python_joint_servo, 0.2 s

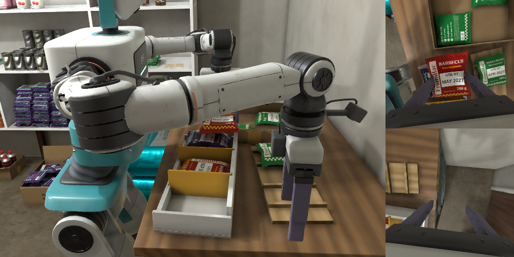R joints 113 66 -107 89 -81 94 29, 470 -420 168, 0 0 -100, -12 -99 0, 102. L joints 86 34 -77 117 92 -102 -13, 373 112 139, 0 1 -100, 99 -10 0, 97. Torso joints 348. Base. Camera 307 -918 560, -2 91 -40, 100 1 -3
right.servo_j([1.971, 1.147, -1.875, 1.556, -1.409, 1.636, 0.514])
right.gripper.move(0.102)
left.servo_j([1.504, 0.600, -1.342, 2.047, 1.610, -1.772, -0.229])
left.gripper.move(0.097)
torso.move(0.348)
base.move(0.000, 0.000, 0.000)

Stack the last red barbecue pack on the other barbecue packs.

right.servo_j([1.965, 1.149, -1.878, 1.558, -1.411, 1.628, 0.514])
left.servo_j([1.504, 0.482, -1.357, 2.035, 1.602, -1.758, -0.472])
left.gripper.move(0.095)
torso.move(0.351)
